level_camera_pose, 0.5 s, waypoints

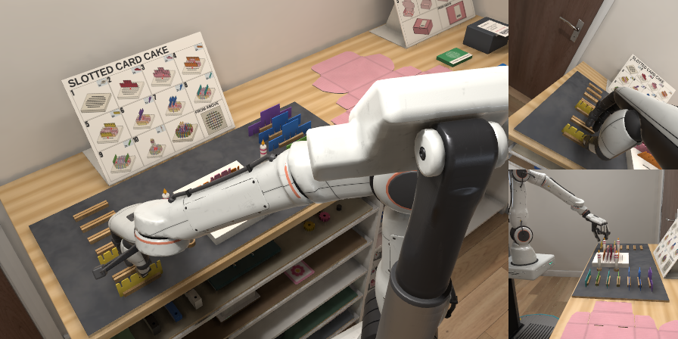R -280 835 663, -6 99 8, -56 -10 82, 17, tips 21 47 176, 33 85 178, 9 85 178, -14 57 94, -30 56 84. Base. Camera 914, -3 66 75, 100 4 0
R430709416494599508444490582017t500500500i500500500m500500500r500500500l500500500 B500500500

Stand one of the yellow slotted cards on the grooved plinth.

R430713416494599510444488582009t500504500i500496500m500494500
